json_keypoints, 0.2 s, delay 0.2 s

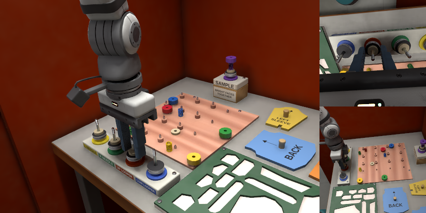R 448 -54 45, 0 0 -100, 52 85 0, 31. Base. Camera 7 -243 368, 86 25 -45, 23 -97 -9
{"arm": {"points": [447.6, -54.1, 165.4, 434.7, -75.9, 45.3, 461.2, -32.6, 45.4]}, "base": [0.0, 0.0, 0.000]}

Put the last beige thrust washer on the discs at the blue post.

{"arm": {"points": [461.3, -60.5, 200.8, 448.5, -82.3, 80.7, 475.0, -38.9, 80.8]}, "base": [0.0, 0.0, 0.001]}
